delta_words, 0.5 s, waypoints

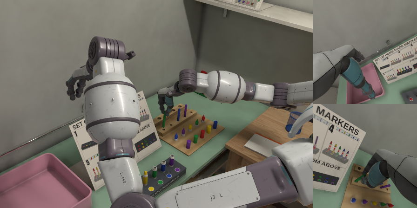R 94 887 1323, 1 100 0, -58 0 82, 0, tips 21 42 153, 25 69 155, 9 55 79. L -192 585 909, 0 100 0, 77 0 -64, 119, tips 22 14 152, 30 -130 154, 6 -130 154. Base. Camera 1050, 3 54 84, 100 -6 0

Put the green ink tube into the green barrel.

R left 16 up 34 near 111 ccw 8 tipright 1t503509497i501491497m500501499 L near 1 B500500500
